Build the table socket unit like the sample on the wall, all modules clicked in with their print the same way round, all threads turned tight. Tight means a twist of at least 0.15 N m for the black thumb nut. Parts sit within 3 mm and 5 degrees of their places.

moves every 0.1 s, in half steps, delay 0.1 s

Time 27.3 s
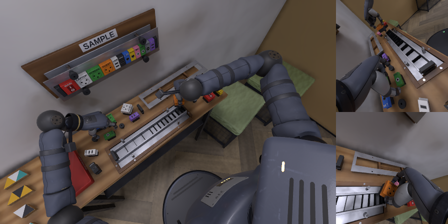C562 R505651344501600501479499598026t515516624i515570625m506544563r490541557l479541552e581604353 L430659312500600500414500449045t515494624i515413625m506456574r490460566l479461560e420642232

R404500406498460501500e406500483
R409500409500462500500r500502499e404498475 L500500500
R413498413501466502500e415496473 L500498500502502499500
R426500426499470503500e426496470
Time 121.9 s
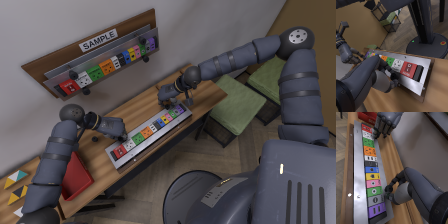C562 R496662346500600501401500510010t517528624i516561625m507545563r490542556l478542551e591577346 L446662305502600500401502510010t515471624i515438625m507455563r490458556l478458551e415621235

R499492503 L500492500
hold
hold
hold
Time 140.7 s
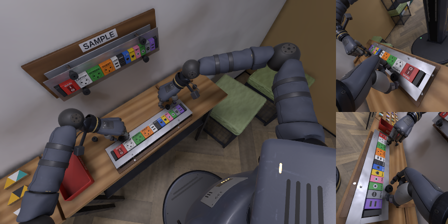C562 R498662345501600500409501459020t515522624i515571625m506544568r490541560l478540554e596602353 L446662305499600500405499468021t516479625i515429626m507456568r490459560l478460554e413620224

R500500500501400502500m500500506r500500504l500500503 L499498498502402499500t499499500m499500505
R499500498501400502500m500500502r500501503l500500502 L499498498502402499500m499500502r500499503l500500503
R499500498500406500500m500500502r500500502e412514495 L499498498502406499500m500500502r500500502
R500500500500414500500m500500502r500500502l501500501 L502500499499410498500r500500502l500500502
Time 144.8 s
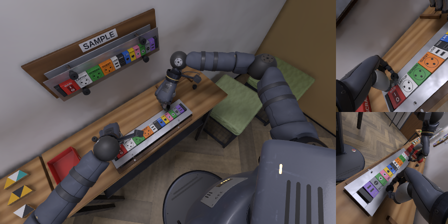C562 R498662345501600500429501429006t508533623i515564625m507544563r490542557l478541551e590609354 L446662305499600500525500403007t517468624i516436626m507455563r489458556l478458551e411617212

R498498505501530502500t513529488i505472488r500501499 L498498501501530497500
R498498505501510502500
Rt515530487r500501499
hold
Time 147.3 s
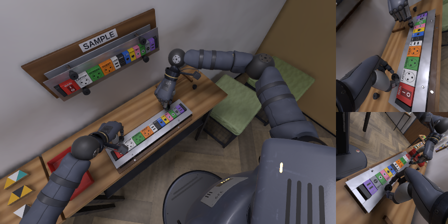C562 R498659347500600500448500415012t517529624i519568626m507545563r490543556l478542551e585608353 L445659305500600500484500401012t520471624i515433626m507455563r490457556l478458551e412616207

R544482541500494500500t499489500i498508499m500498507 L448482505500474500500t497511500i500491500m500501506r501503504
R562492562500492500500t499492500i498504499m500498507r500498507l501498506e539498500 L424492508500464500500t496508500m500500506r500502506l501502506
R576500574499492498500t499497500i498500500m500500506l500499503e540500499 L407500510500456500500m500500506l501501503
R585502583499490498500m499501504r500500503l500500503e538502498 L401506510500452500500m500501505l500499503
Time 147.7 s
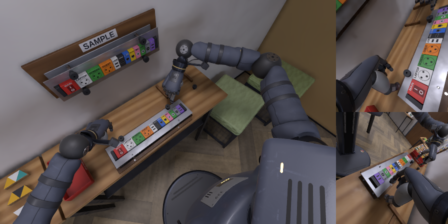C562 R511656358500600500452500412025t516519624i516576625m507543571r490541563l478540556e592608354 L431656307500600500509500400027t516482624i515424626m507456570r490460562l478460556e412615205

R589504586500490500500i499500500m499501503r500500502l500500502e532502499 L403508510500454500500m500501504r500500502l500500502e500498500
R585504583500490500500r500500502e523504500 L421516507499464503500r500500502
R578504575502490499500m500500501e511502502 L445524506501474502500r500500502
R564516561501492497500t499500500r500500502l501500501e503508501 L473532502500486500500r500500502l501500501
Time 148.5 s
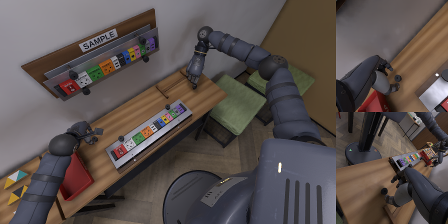C562 R535663382500600500461500408026t515518624i515576625m506543574r490541566l479539559e597611353 L412664309500600500538500408027t515482624i515424626m507457574r490460566l479460559e412616206

R500506500
hold
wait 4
L498500501
hold
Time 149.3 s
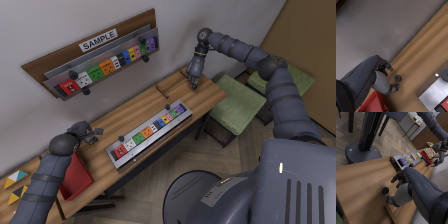C562 R535664382500600500462500408026t515518624i515576625m506543574r490541566l479539560e597612353 L412664309500600500538500407027t515482624i515424626m507457574r490460566l478461560e412616206

hold
hold
R501510502t500504500i500496500 L499510498t500495500i500507500
R501520504 L499520498
R501528504t500504500i500496500 L497528499t500495500i500507499
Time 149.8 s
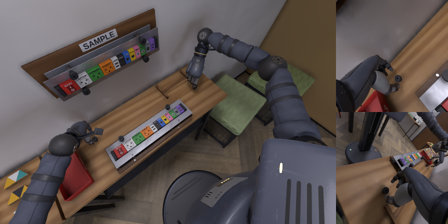C562 R535665382500600500462500408024t515520624i515574625m506543574r490541566l479539560e597613353 L412665309500600500538500407023t515480624i515428626m507457574r490460566l478461560e412617206

R501530504t500504500i500496500 L497530499t499496500i500507499
R501526502i500496500 L500526500t499496500i500506500
R500518500t500503500i500496500 L502516499t500496500
Rt500503500i500495500 L502508499t500496500i500505500
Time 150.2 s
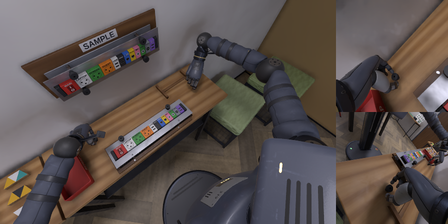C562 R536671383500600500462500408017t515524624i515569625m506543574r490541566l479539560e596615353 L412671309500600500538500407014t515475624i515435626m507457574r490460566l478461560e412618206

Rt500503500 Lt500495500i501506500
Rt500504500i500495500 Lt500499500i500502500
R500498500t500504500i500495500 L500498500t501494498i501506498r500500499l500500499
R500484500t500504500i500495500 L500484500t501489497i502511496m500500497r500500497l501500497
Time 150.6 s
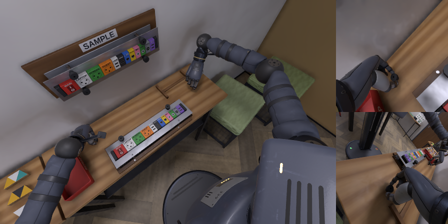C562 R536671383500600500462500408011t515528624i516565626m506543574r490541566l479539560e596615353 L412671309500600500538500407011t515473625i515438626m507457574r490460566l478461560e412618206

R500466500t500503499i500496499r500500499l500500499 L500464500t501486496i502513495
R500442500t500508498i501492497m500500498r500500497l501501498e504470500 L500438500i502512496m500500497r500500497l501499497
R498426494t501512496i502488495m500500497l501500497e504464499 L507420497500502500500t501486496i502512496m500500497r500500497l501499497
R484430465500498500500i502489496m500500497r500500497l501501497e514464497 L542428482500516500500m500500497
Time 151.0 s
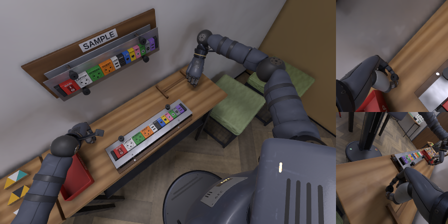C562 R535662383500600500462500408010t515528624i515563625m506544573r490541565l479539558e597610353 L412662309500600500538500407009t515472624i516439625m507456571r490460562l479461556e412615206

R469446431500494500500t501513497i502488497m500500497r500500497 L583450464500532500500t501487497m500500497r500500497l500500498
R456468401500490500500m500500497r500500497l500500498 L610474451500542500500
R445488384500490500500m500500497r500500497l500500498 L623490446500546500500m500500497r500499497l500500498e505492462
R443500379500490500500 L627502447500548500500e506494470
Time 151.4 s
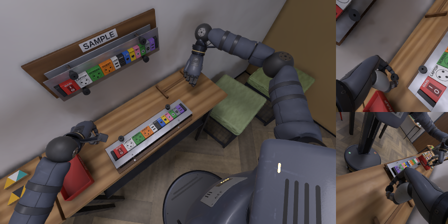C562 R528653367500600500466500406009t515529624i516563625m506544569r490540561l479540555e600607353 L430653301500600500515500401009t515472624i516439625m507456567r490460559l479460553e412613199

R443502379498488501500m500500497r500500497l500501498 L624504450499548498500m500500497l500499498e504498481
R444502382498488501500 L607508455497542499500e501498491
R446502388498490501500m500500497r500501497l500501498 L583514466499532498500m500499498r500499499l500499499
R455506406500492500500 L549522481499518498500
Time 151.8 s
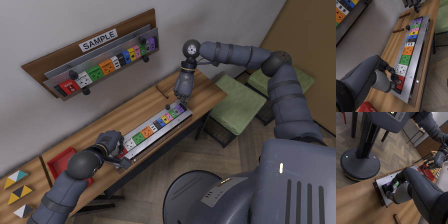C562 R516653342500600501474501403009t516529624i516563626m506544566r490540558l479540553e594606353 L454654291499600500483500401009t515472624i516439625m507456564r490459557l478459551e413613196

R468514427500494500500m500501498l500501498 L521528492499508498500
R480522459498496501500m500501498r499501499 L506520498r499499499l500499500
R492528484e494506500
R499520498e500502500
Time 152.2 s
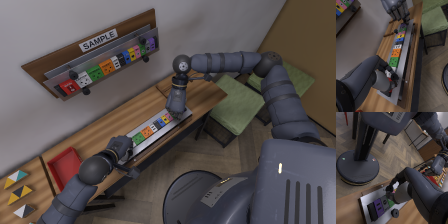C562 R510656329500600500478500402009t516529624i516563626m506545563r490542556l478542551e589607353 L458658289500600500478500403010t515472624i516439625m507455563r490458556l478458551e413614196

Re500500500 L500500500
hold
hold
hold
hold
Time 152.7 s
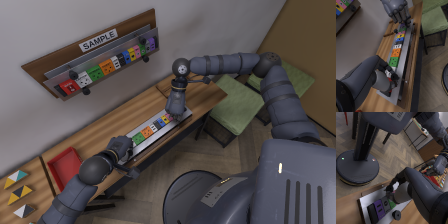C562 R510658329500600500478500402009t516529624i516563626m506545563r490542556l478542551e589607353 L458658289500600500478500402010t515472624i516439625m507455563r490458556l478458551e413614196

R504504499 L501504502
R506510498499500503500 L501510504
R504512499 L503512503
R502512499 L503512501
R500512500 L502512499
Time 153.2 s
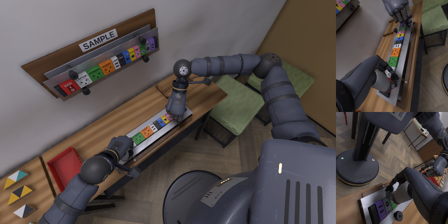C562 R510660328499600499478499402009t516529624i516563626m506545563r490542556l478542551e591609354 L458660290500600500478500402010t515472624i516439625m507455563r490458556l478458551e413615196

R500510500500504500500 L500510500500504500500
R500508500500520500500 L500506500500520500500
R500506500500542500500 L500506500500542500500
R500504500500564500500 L502506499500564500500
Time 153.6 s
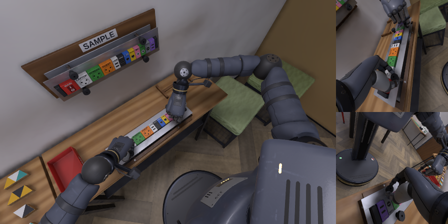C562 R510662328499600500469499405009t515529624i516563626m506545563r490542556l478542551e594610353 L459662290500600500468500405010t516472624i516439625m507455563r490458556l478458551e413615196

R498504501500580500500e564482493 L502504499500580500500
R499504503500588500500 L500504500500588500500
R499504503500590500500e555462487 L500504500500590500500
R499504503500586500500e542448486 L500504500500586500500
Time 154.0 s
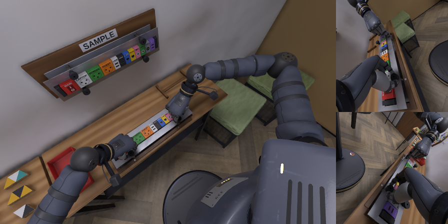C562 R510662328499600501422500438009t515529624i516563626m506545563r490542556l478542551e607604351 L459662289500600500422500437010t516472624i516439625m507455563r490458556l478458551e412617204

R499504503501576502500 L500504500499578498500
R499504503501570502500 L499504498497572499500
R500504504500566500500e505486496 L500504500498566501500e503502557
R500504504500560500500 L500504500500558500500
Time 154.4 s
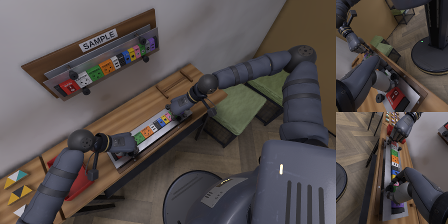C562 R510662328499600501401499487009t516529624i516563626m506545563r490542556l478542551e610597350 L459662289500600500401500488010t516472624i516439625m507455563r490458556l478458551e412619216

R500502504500546500500 L500502500500544500500
R499496503500524500500 L500496500498524501500
R499494503 L500494500
R499494503 L500494500
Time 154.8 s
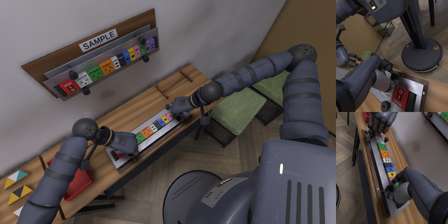C562 R510661329500600501401499513010t516529624i516563626m506545563r490542556l478542551e609597350 L459661289500600500401500513010t516472624i516439625m507455563r490458556l478458551e412619222

hold
hold
hold
R501498502500500500500t500507498i501493498r500501500 L497498499t500493498i501507498
R503500503499498498500t500501500i500499500r500500499 L496500500500498500500t500499500i500501500
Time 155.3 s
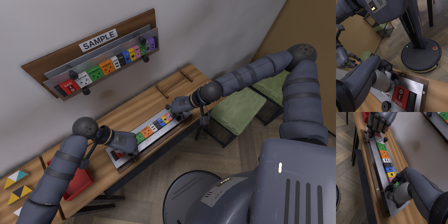C562 R510661329500600501401500513010t516529624i516563626m506545563r490542556l478542551e609596350 L459661289500600500401500513010t516472624i516438625m507455563r490458556l478458551e412619222

R505502502499486498500t500499500i500501500r500499500 L497500499500486500500t500502500i500499500
R503500501500470500500t500497500i500502500r500499500 L498500501500470500500t500503500i500499499
R503500501500450500500t500496500i500503500 L500500500500450500500t500504500i500498499
R501500502500436500500t500493500i500507499m500499502r500500502l500499501 L500500500500436500500t500507500i500493500m500500502r500501502l500501501
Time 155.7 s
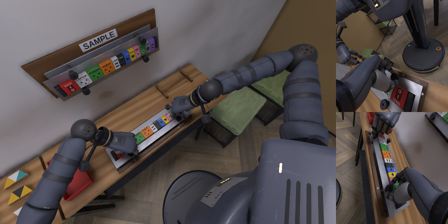C562 R510661329500600501400500498013t516527624i516566626m506545563r490541556l478542551e611597350 L458661289500600500400500498014t516474624i515435625m507455563r490458556l478458551e412619216

R500500500498430501500t499491500i499511499m500499506r500499506l500499503 L499500498500430500500t500508500i500488500m500501506r500501504l501502503e499486436
R500500500498430501500i499508500r500500504l501498504 L499500498502432499500t499506500i500491500m500502507l501502506
R505500502500442500500t499496500m500500506r500500503l500500504 L494498496502444499500m499501507r500501506l500500504
R508498505500458500500m500500506r500500502l500499502 L491498493500460500500m499500505l500500502
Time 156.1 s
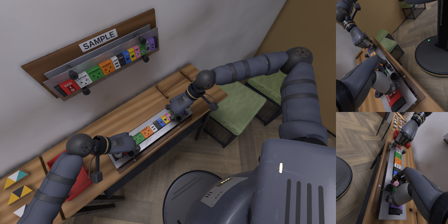C562 R511661329500600500413500451027t515518624i515576626m506544568r490541561l478540554e608602351 L458661289500600500413500451026t515481624i515424625m507457569r490459560l478460555e412616204

R508498505500478500500i500499500l500500502 L493500494500478500500r500501505l500500502
R503500503500492500500m500500503r500500502 Li500501500m500500502r500500502
Rr500500502l501500502 Lr500500502
R500500500r500500502 L500500500500500500500l501500501
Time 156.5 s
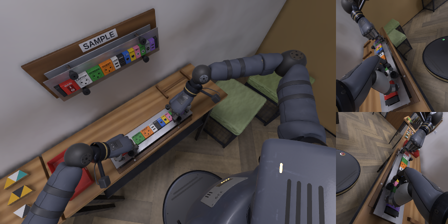C562 R512661330500600500420500439027t515517624i515576626m506543574r490541563l478540557e607604351 L457661288500600500421500439027t515482624i515424625m506457574r490460565l478460558e412616201

Rr500500502l500500502
R501500502r500500502l500500502 L499500498
R506502515 L496504484l500501501
R509502529 L495508470
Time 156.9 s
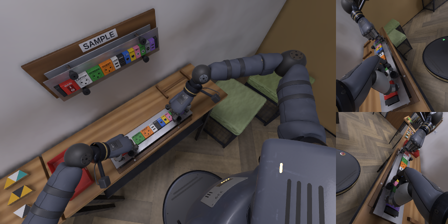C562 R512661331500600500420500439028t515517624i515577626m506543574r490541566l478539559e608604351 L457661287500600500421500439027t515482624i515424625m506457574r490460566l479460559e412616199

R513502534e514500497 L491508465
R515500528i500495499 L487506471
R522500519i501492499 L478502481i500506500
R528502511i501491499 L472500489i500507500
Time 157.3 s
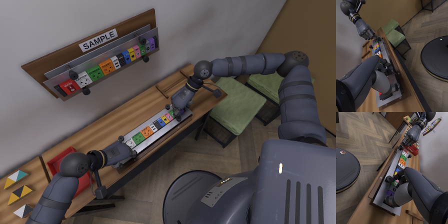C562 R515661337500600500420500440029t515517624i514580625m506543574r490541566l478539560e611605351 L454662281500600500420500440029t515482624i516420626m506457574r490460566l478461559e414616192

R530504499i502492500 L470498501i499508499
R525504488i502495500 L473496513
R516504481i501499500 L479496523
R508506477i500502500 L487496528
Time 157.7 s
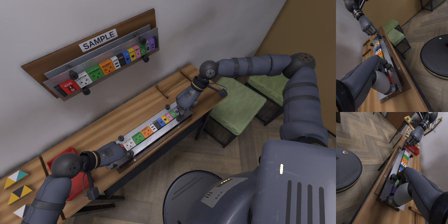C562 R520662335500600500420500440025t515517625i516572625m506543574r490541566l478539560e616605349 L449662282500600500420500439024t515482624i515429625m506457574r490460566l478461559e414616193

R499504475i499503500 L500496528i499498501
R491502476 L512498525i499495501
R480500482i499505501 L522500519i499494501
R472500489i499506501e475488507 L528502511i499491501
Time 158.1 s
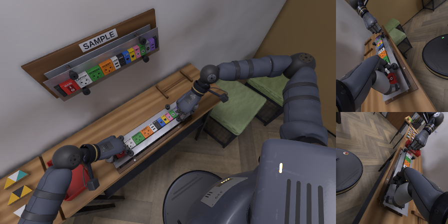C562 R519662330500600500421500439025t515517625i516571625m506543574r490541566l478539560e614605350 L450661288500600500421500439023t515482624i515432624m506457574r490460566l478461559e413617198

R470498501i499508501 L532504499i500489501
R471494513i498508501 L532506488i500490501
R477494524i497508500 L525508475
R485494534 L511506474i502501500
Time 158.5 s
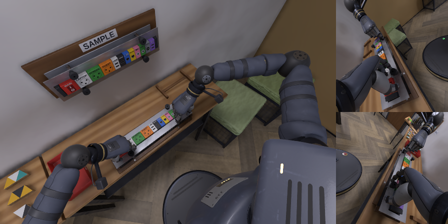C562 R514662331500600500421500439030t515517625i516582626m506544574r490541566l478539560e609604351 L456662286500600500421500439029t515482624i514418626m506457574r490460566l478461559e413617198

R500496532i498497499 L499504475i501503500
R511496528i499493500 L491502476i501505500
R521498520i500491500 L481500479i501507500
R526500511i501489500 L473498487i501509499
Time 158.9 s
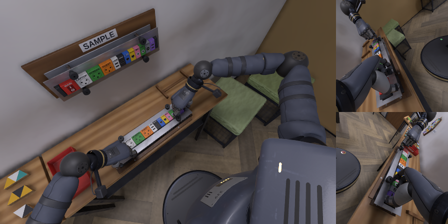C562 R515661337500600500420500440031t515517624i513584625m506543574r490541566l478539560e611605351 L454662281500600500420500439030t515482624i516417626m506457574r490460566l478461559e414616192

R528502500i502489500 L470498499i500510499
R528506489i502491499 L471496513i499509499
R520506479i502495499 L479496523e495494519
R508504477i501500500 L489496528i498501500
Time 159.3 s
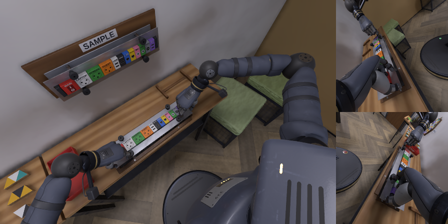C562 R520662335500600500420500440025t515517625i515572625m506543574r490541566l478539560e616606349 L449662283500600500420500440024t515482624i516429625m506457574r490460566l478461559e414616193

R497502475i500503501 L502496527i499498500
R491502476i500504501 L512498525i499495501
R480500482i499504500 L520500518i499493501
R475500490e471490507 L528502511i499491501
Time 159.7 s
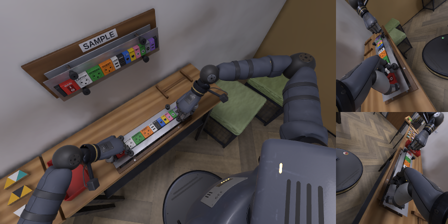C562 R519662330500600500421500439025t515517625i516571625m506543574r490541566l478539560e614605350 L450661288500600500421500439022t515482624i515433624m506457574r490460566l478461559e412616198

R471498503i499507500 L532504499i499488501
R472494515i498508501 L532506488i500488501
R478492526i497508501 L529508476i501493501
R485494534i497502500 L513506473
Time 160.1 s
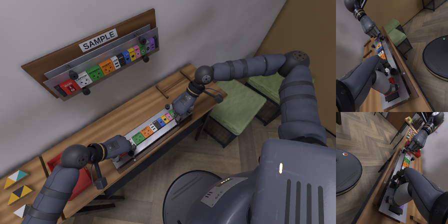C562 R514662331500600500421500439030t515517625i516583626m506544574r490541566l478539560e609604351 L456662286500600500421500439029t515482624i514418626m506457574r490460566l478461559e413616198

R498498533i498496500 L498504473i501502500
R512498530i499494500 L489502476i501505500
R523498521i500492499 L480500482i500508499
R528500511i501489499 L474498489i500509499
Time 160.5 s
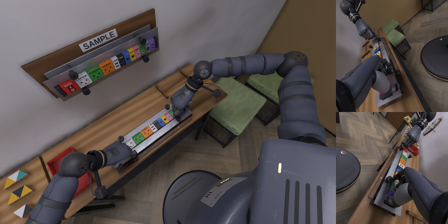C562 R515661337500600500420500440031t515517624i513583626m506544574r490541566l478539560e611605351 L454663281500600500420500440030t515482624i516417626m506457574r490460566l478461559e414616192

R528502500i502489499 L470496501i500510499
R525504488i502491499 L473496513i499508499
R518506480 L479496523
R510506477i500501501 L489496528
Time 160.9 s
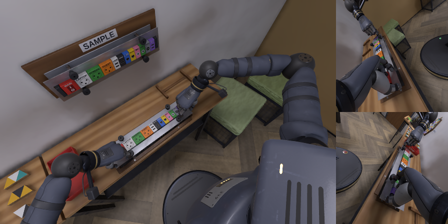C562 R520662335500600500420500440025t515517625i515572624m506543574r490541566l478539560e616606349 L449662283500600500420500439024t515482624i515429624m506457574r490460566l478461559e414616193

R500504477i500503501e502490499 L502496527i499497501
R491502476i500503501 L512498525i499495501
R480498482i500504500 L520500518i499493501
R472498489 L528502511i499490501
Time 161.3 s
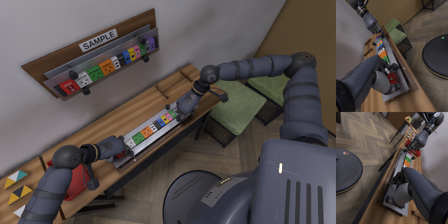C562 R519663330500600500420500439025t515517625i516571625m506543574r490541566l478539560e614604350 L450661288500600500421500439023t515482624i515432624m506457574r490460566l478461559e412616198

R463494497i499507501 L540500504i500489502
R460490502i498508501 L544498498i500489501
R471490507 L529500497i501495501
R488496502 L508500499i500501500e500490504
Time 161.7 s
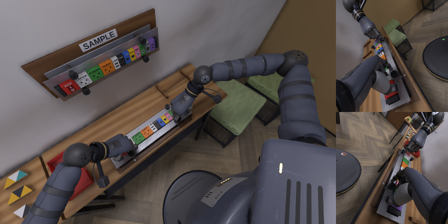C562 R512661330500600500421500439028t515517625i515579626m506544574r490541566l478539560e607604351 L457661288500600500421500439029t515482624i515419626m506457574r490460566l478461559e412617201

Ri500498500 Li500504500e501492502
Ri500497500 Li500505499
hold
hold
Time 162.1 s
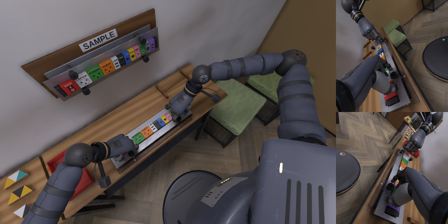C562 R512661330500600500420500439028t515517624i515577626m506543574r490541566l478539560e607604351 L457661288500600500421500439027t515482624i515424625m506457574r490460566l478461559e412616201

hold
L500500500
L500500500
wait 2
R505500518 L495506482
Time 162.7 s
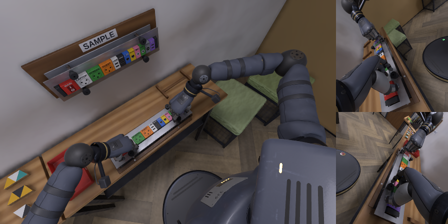C562 R512661330500600500420500439027t515517624i515576626m506543574r490541566l478539560e607604351 L457661288500600500421500439027t515482624i515424625m506457574r490460566l478461559e412616201

R508502533 L492510467
R514502535 L488508464
R516500530i501494499 L484506470i501504500
R523502521i502491499 L478502481i501507500
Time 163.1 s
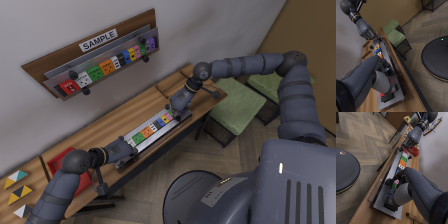C562 R514661335500600500420500440031t515517624i513583626m506544574r490541566l478539560e610605351 L456662282500600500420500439029t515482624i514419625m506457574r490460566l478461559e414616193

R528502511i502490499 L473500491i501508500
R529504497i502491499 L470498501i500508500
R525504488 L474496510
R516504481i500501501 L482496520i499501500
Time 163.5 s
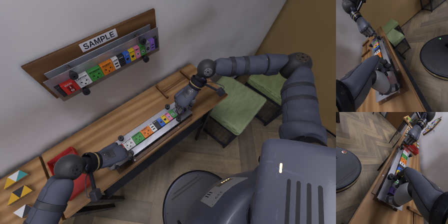C562 R519662337500600500420500440025t515517624i516572625m506543574r490541566l478539560e615606349 L450662281500600500420500439025t515482624i516427626m506457574r490460566l478461559e414615192

R508504476i499504501e507496497 L491496527i499498500
R499504475e500494500 L502496527i499496500
R491502476e488490502 L512496525
R480500482e479492506 L522500519i499493500
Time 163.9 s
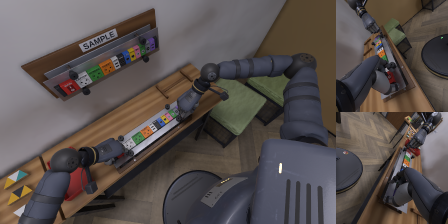C562 R520662332500600500420500440026t515517625i515573625m506543574r490541566l478539560e615605349 L449662286500600500421500439023t515482624i515430625m506457574r490460566l478461559e413616197

R473498491i500503500 L530502510i499491501
R473498502i499505500 L532504499i500489501
R473494513i498507500 L532504488i500489501
R476492526i497508501 L527506475i502495500
